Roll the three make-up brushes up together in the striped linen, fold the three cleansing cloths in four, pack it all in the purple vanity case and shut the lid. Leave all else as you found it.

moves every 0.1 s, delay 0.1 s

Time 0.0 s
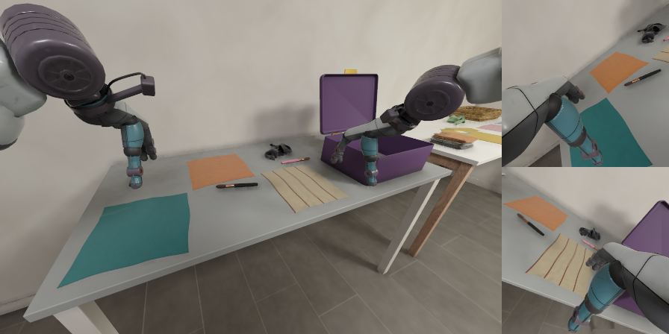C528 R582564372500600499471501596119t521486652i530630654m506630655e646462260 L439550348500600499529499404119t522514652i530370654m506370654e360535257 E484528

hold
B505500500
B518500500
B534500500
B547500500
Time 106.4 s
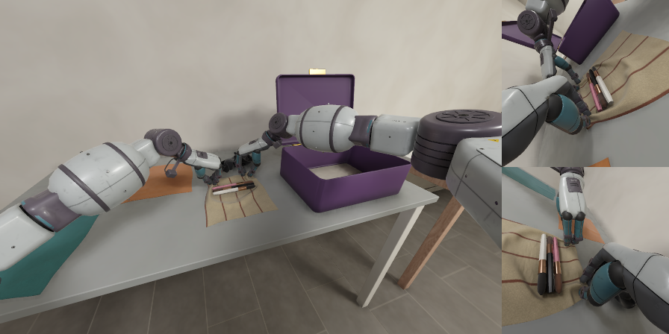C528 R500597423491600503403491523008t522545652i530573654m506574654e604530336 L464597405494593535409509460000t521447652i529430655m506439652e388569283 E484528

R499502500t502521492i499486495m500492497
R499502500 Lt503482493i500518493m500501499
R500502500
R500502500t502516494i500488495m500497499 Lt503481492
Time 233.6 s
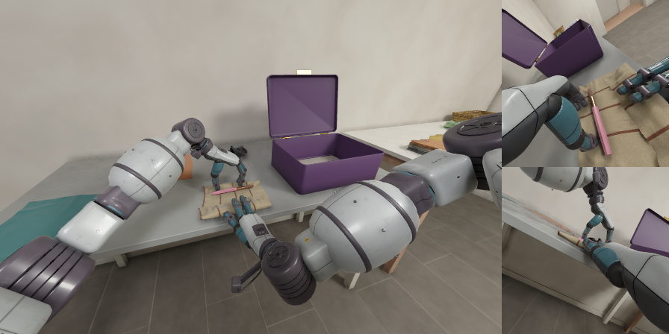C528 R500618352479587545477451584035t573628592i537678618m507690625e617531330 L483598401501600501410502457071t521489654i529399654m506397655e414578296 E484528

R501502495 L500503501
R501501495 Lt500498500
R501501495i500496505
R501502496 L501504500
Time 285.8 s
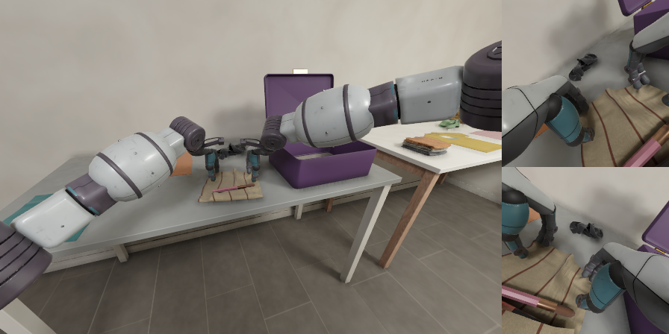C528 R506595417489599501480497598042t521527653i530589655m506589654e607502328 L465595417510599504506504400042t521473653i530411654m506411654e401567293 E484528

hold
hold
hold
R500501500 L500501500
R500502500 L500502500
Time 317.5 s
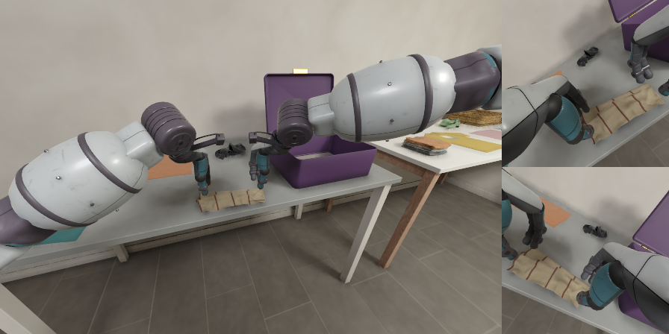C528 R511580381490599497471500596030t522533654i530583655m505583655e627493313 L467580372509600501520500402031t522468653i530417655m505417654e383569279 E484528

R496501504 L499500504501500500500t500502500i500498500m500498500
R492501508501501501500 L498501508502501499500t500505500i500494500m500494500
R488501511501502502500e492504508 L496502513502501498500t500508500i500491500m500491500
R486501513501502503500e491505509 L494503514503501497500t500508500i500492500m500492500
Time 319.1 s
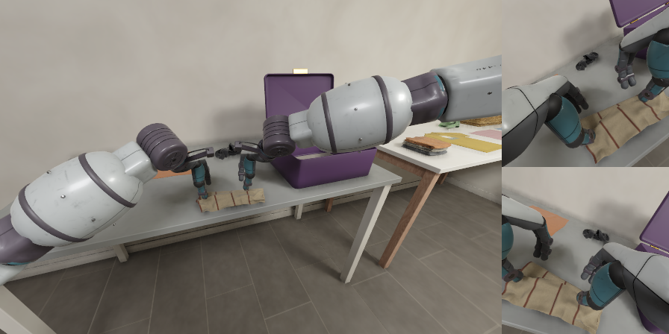C528 R500587389480598503478493597030t522533654i530583655m505583655e618498321 L465589381516598510516508402050t521477653i530407655m505407654e381577274 E484528

hold
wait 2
R500501500 L500502500
R500502500 L500505500
R500502500 L500506500
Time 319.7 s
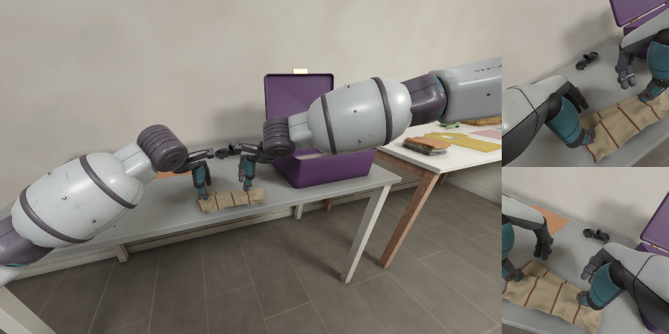C528 R500588389480598503478493597030t522533654i530583655m505583655e618498321 L465589381516598510516508402050t521477653i530407655m505407654e381577274 E484528

R500502501 L500506500
R500502500 L500505500
R500503500 L500505500
R500503500 L500504500
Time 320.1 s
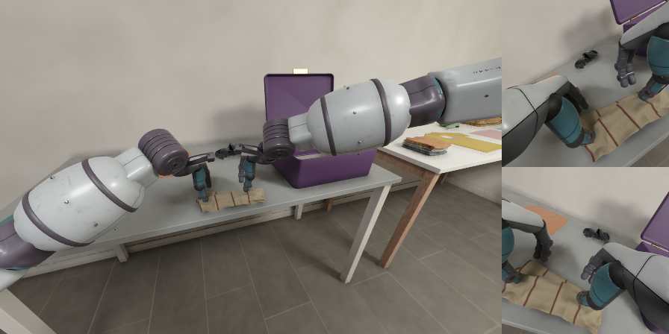C528 R500589389480598503478493597030t522533654i530583655m505583655e618499321 L465592381516598510516507402050t521477653i530407655m505407654e381578273 E484528

L500504500
R500502500 L500504500
R500502500 L500504500
R500503500 L500503500
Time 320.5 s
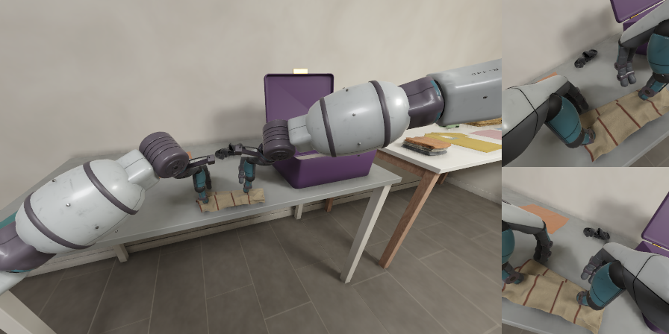C528 R500590389480598503478493597030t522533654i530583655m505583655e618499322 L465593381516598510516508402050t521477653i530407655m505407654e381579273 E484528

R500502500 L500502500
R500499500 L500499500
hold
hold
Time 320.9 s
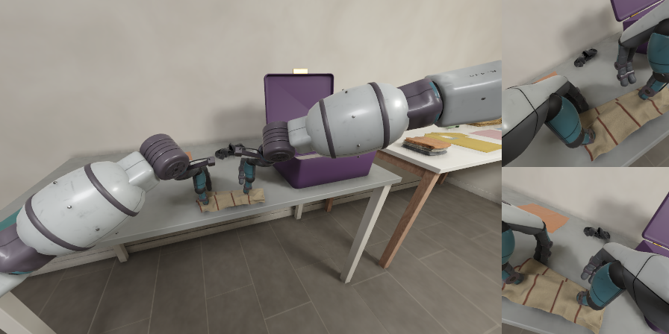C528 R500590389480598502478493597030t522533654i530583655m505583655e618500322 L465594381516598510516507402050t521477653i530407655m505407654e381580272 E484528

hold
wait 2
L500501500
R500501500 L500502500
R500502500 L500503500
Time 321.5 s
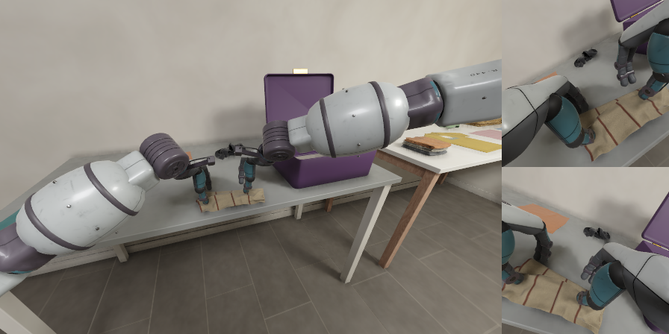C528 R500590389480598503478493597030t522533654i530583655m505583655e618499322 L465594381516598510516508402050t521477653i530407655m505407654e381580272 E484528

L500503500
R500501500t500499500i500502500m500502500 Lt500502500i500498500m500498500
R500501499t500498500 L501501499
R500501498t500499500 L501501498t500503500i500497500m500498500
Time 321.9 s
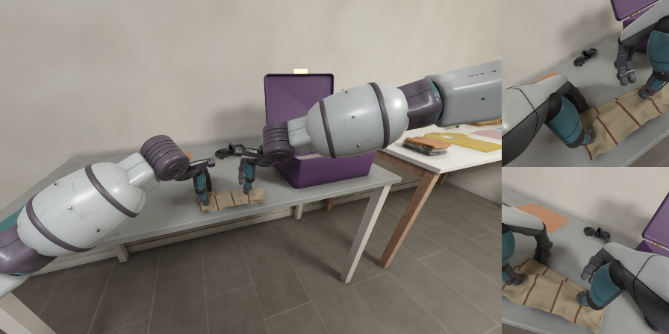C528 R500590389480598503478493597030t522532654i530583655m505584655e618500322 L465595381516598510516507402051t521477653i530406655m505406654e381580272 E484528

R500501497t500497500i500503500m500503500 L501502497t500503500m500498500
R500501498t500498500i500501500m500501500 L500501498i500498500m500498500
R500501498t500496500i500504500m500504500 L500501498t500503501i500497500m500497500
R501502498t500499500i500501500m500501500 L500501498
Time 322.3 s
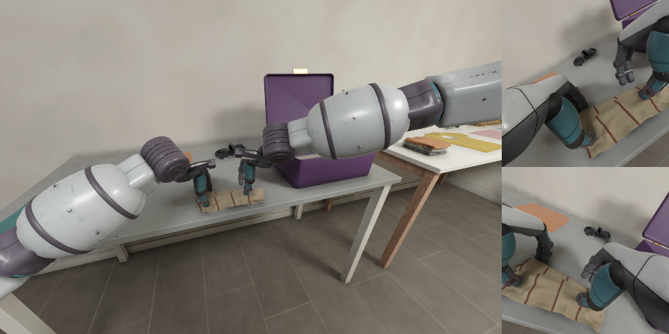C528 R500591388480598503478493597036t521530654i530586655m505587655e618500322 L465596380516598510516508402057t521481653i530404655m505403655e381581272 E484528

R501502498t500496500i500504500m500504500 L501501498t500504500i500496500m500496500
R501502498t500499500i500501500m500501500 L501500498t500502500i500498500m500498500
R500503498t500496500i500504500m500504500 L501501498t500504500i500496500m500496500
R500503498t500499500i500500499m501500500 L500501498t500502500i500498500m501498500
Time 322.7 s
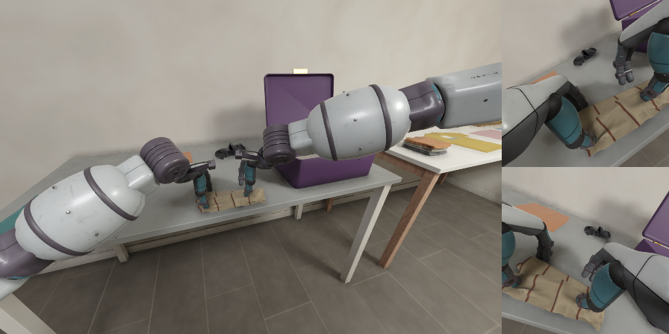C528 R500592388480598503478493597042t521527654i530589655m505590655e619500322 L465596379516598510516508402064t521484653i530400655m505400655e381581271 E484528

R500504498t500496500i500504500m500503500 L500501498t500504500i500496500m501496500
R500504497t500499500i500501500m500500499 L500501497t500503500i500498500m500498500
R501504497t500496500i500504500m500504500 Lt500506500i500496500m500496500
R501504498t500498500i499501500m500501500 L500501498i500498500m500498500
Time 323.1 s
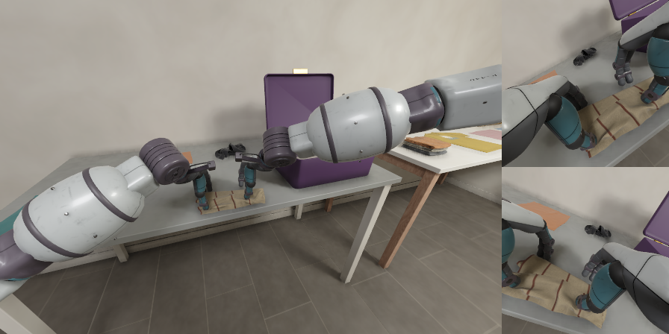C528 R500593387480598503478493597047t521524654i530592655m506592655e619501322 L465596378516598510516507402070t521487653i530396655m506396655e380581271 E484528

R500504498t500495500i499504500m500505500 L501502498t500508500i500496500m500496500
R500505498t500498500i500501500m500501500 L501501498t500506499i500498500m500498500
R500505498t500496500i500504500m500504500 L500501497t500509499i500496500m500496500
R501504498t500499500i500501500m500501500 L500501497
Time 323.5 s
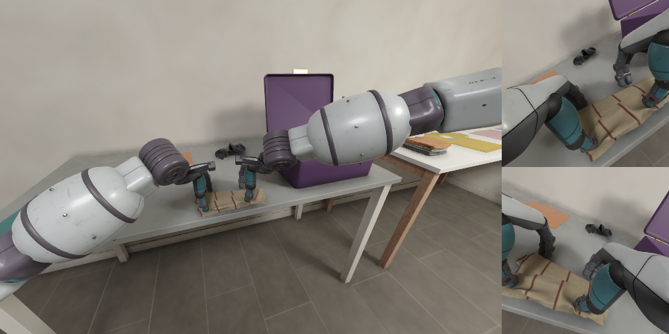C528 R500595386480598503478493597054t521521654i530595655m506595655e619502322 L465596377516598510516507401079t521492653i530392655m506392655e380582271 E484528

R501502498t500496500i500504500m500504500 L500501498t500508500i500496500m500496500
R500501498t501498500i500501500m500501500 L500501498t500505500i500498500
R500502498t501494500i500504500m500504500 L500501498t500506500i500496500m500496500
R500502498t501497500i500501500m500501500 L500501498
